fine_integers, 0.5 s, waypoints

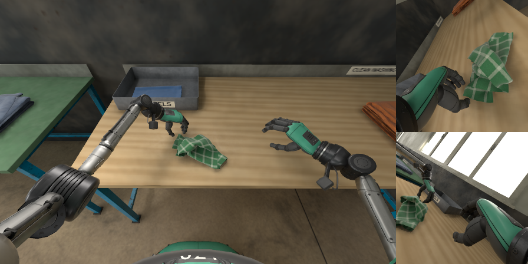R 451 -252 157, 54 45 -71, 55 45 70, 46, tips 15 16 124, 21 77 125, 4 78 125, -12 78 122, -28 80 109. L 579 92 39, 2 -6 -100, -37 93 -6, 36, tips 15 -21 124, 21 -72 125, 4 -73 125, -13 -73 122, -27 -75 109. Base. Head 0 45. Camera 106 0 569, 67 0 -74, 0 -100 0
45070,-25218,15672,11246,23912,9828,4625,1510,1625,12415,2063,7738,12496,362,7761,12535,-1245,7800,12182,-2776,8000,10939,57859,9205,3874,-5888,30787,-938,3628,1470,-2127,12437,2089,-7233,12519,425,-7278,12495,-1254,-7316,12208,-2735,-7465,10948,0,0,0,11,7812

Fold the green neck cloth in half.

45079,-25223,15665,11246,23913,9830,4675,1494,1586,12410,2023,7755,12429,359,7777,12539,-1242,7756,12112,-2749,7941,10926,57901,9216,2537,-6282,30676,-666,2989,1470,-2627,12437,2089,-6833,12519,425,-6878,12495,-1254,-6716,12108,-2735,-7065,10948,-3,-25,-2,5,7810
